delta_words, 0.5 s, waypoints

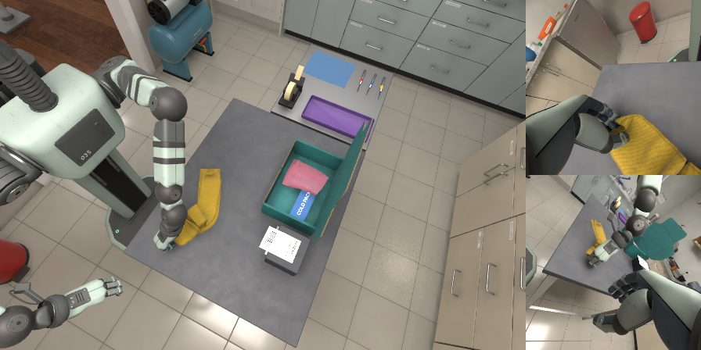R -371 774 33, 1 100 1, 82 -1 57, 40, tips 13 13 104, 17 66 105, 3 65 105, -10 66 102. L -257 915 209, 19 97 15, 76 -24 60, 14, tips 13 -24 105, 18 -50 105, 4 -51 105, -11 -51 102. Base. Camera 929, 5 89 44, 100 -5 0

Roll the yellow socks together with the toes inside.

R right 0 open 1t500500500i500500500m500500500r500500500 L right 3 down 2 away 3 tipaway 0 close 13t500491500i500510501m500509500r500510500 B500500500
